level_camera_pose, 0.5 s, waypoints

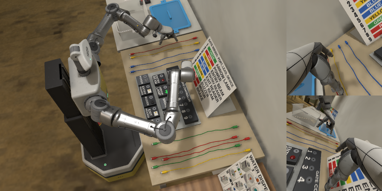R 81 1413 1089, -2 97 24, 13 -23 96, 74, tips 9 -10 133, 17 112 134, 6 47 80, -11 44 71. L -2 1449 1399, 0 100 0, -98 0 -22, 73, tips 9 10 133, 17 -111 135, 6 -47 80, -11 -43 72. Base. Camera 2399, -10 83 55, 99 13 0
R520853522498597524513477596074t500500500i500500500m500500500r500500500 L499862600500600500402500478073t500500500i500500500m500500500r500500500 B500500500

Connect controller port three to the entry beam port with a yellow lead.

R488850524444583501497497600073 Li500498500
